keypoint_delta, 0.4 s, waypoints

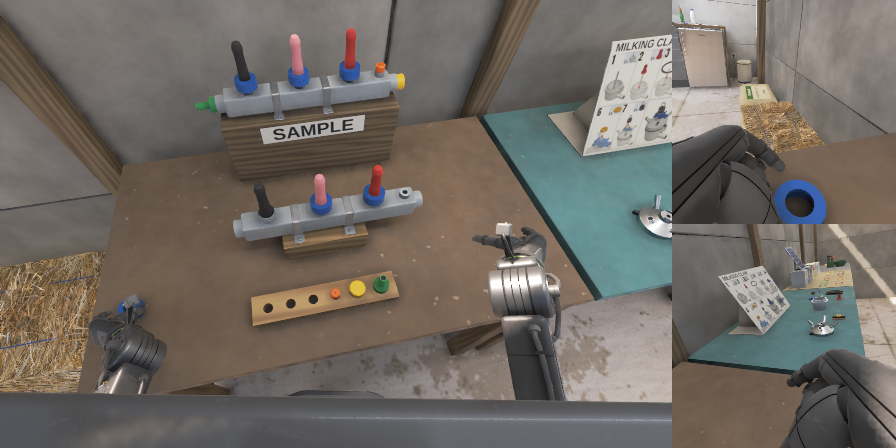R 316 525 306, -15 67 73, 98 0 19, 60, tips 13 -11 103, 13 88 104, 5 37 62, -9 34 55, -18 32 51. L -449 675 206, -14 72 68, 98 0 21, 41, tips 13 -3 105, 12 -76 106, 5 -37 62, -9 -34 56, -18 -33 50. Base. Head 1 58. Camera 711, 0 85 53, 100 0 0

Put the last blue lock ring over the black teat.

R500500500505500501496500499t500500500i500501500m500499500r500500500l500500500 L499516509495502497506502499t500496500i500505500m500500500r500500500l501501500 B500500500
